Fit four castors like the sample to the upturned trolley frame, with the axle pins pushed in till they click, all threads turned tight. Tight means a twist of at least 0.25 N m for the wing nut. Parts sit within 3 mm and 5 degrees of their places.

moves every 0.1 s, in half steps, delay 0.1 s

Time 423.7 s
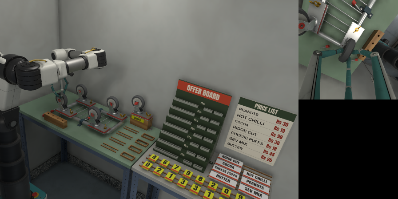C527 R373707635501600502452502412024t500476699i512509698m487509698e442614583

hold
hold
hold
Rt500514496i498493498m502493498
Rt500504499i500497500m500498500
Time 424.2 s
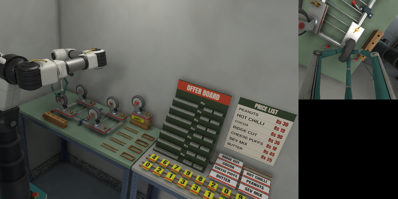C527 R373707635501600502452502412024t500476699i512509698m487509698e442614582

Rt500499500i501500500m499500500
Rt500499500m498500500
Rt500499500i502500500m498500500
Rt500498500i503501500m497501500
Rt500494499i509504500m491504500
Rt500491500i516506501m486506501
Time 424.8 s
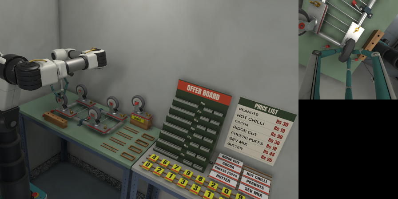C527 R373707635501600502452502412031t500472700i515511698m484511698e442614582

Rt500495500i512505501
Rt500499500
Rt500501500
Rt500501500
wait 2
R497466500
R496434499498490499500e501460496
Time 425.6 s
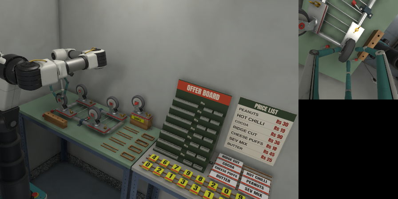C527 R373707635501600502452502413054t500466699i528517699m472517699e442614582

R489412501496454499500
R480418502491412498500t500503500i498498500m501499500
R474436508486382499500t500508500i493496500m506496500
R471450508484370501500t500502500i500499500m500499500
R471462508485366503500t500505499i494496499m506496499
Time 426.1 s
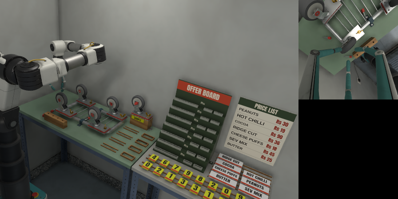C527 R371693635502600498490498401047t500470699i526515699m474515699e440607584

R472466506485364506500t500502500i498499500m501499500
R471472505484364508500t500504501i496498501m503498501
R471474508483364512500t500503501i497498501m503499501
R471478508482366514500t500504500m504498500
R472478506482366516500t500504499i496498499m503498499
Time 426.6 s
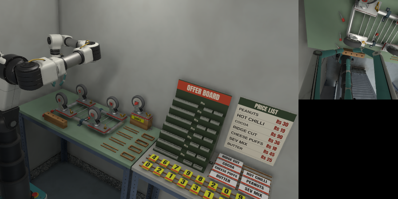C527 R366686636504599490571490430038t500475700i521512700m477513699e432607589

R471480505481366518500t500501500i499500500m502499500
R471484505481366521500
R471488505480368522500
R472494506480368525500
R472504506478368528500
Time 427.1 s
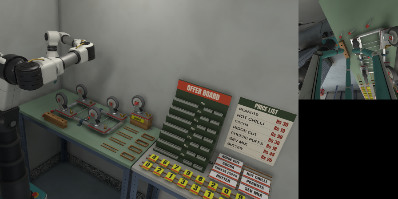C527 R360682637506598479595500531031t500478700i518511700m481511699e423610594

R472520506479372530500
R475558506481388528500
R479598504484410523500
R486636502491442515500
R493658502
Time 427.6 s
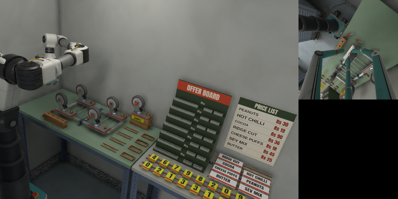C527 R355690638508595471536524590031t500478700i518511700m481511699e414618598

R496670499
R498670499500498500500
R498650499
R504626495m490499502
R505578496m490498502
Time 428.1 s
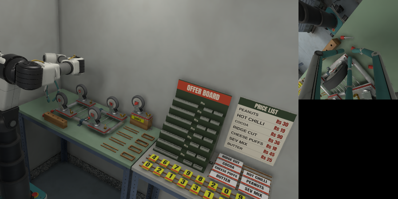C527 R354724639509595470523528593028t500478700i518511700m488512698e408636598

Rm493499501
Rm498500500
Rm502500500
R498498499
hold
